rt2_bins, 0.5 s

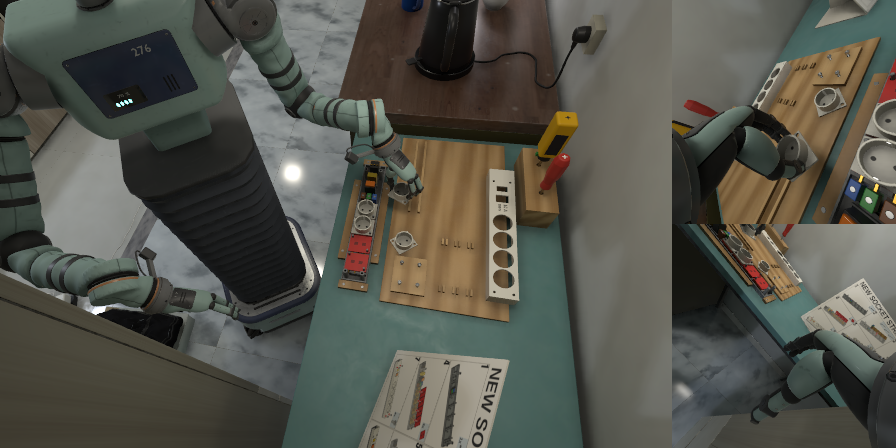R 439 -50 108, 0 0 -100, 47 88 0, 81, tips 13 -10 103, 18 89 104, 3 90 105. L 322 444 79, 0 0 -100, -85 -53 0, 36, tips 13 -15 104, 18 -62 105, 4 -63 105. Base. Camera 769 163 819, -50 12 -86, 38 92 -9

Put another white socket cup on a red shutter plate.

0 128 128 128 128 128 128 0 128 128 128 128 128 128 128 128 128 167 45 128 127 128 189 190 128 128 128 128 128 128 128 128 128 128 128 128
